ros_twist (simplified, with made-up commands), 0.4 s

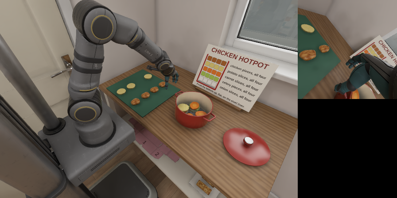R 497 -18 130, -1 0 -100, 99 12 -1, 61, tips 13 2 104, 18 76 106, 3 76 105. Base. Camera -33 -431 625, 49 56 -67, 72 -69 -4

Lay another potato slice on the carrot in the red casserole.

twist: {linear: {x: 0.016, y: 0.197, z: -0.031}, angular: {x: 0.01, y: -0.01, z: -0.28}}
gripper: {position: 0.061}
thumb: {thumb_x: 0.000, thumb_y: 0.000, thumb_z: 0.000}
index: {index_x: 0.000, index_y: 0.000, index_z: 0.000}
middle: {middle_x: 0.000, middle_y: 0.000, middle_z: 0.000}
cmd_vel: {linear: {x: 0.000, y: 0.000}, angular: {z: 0.000}}
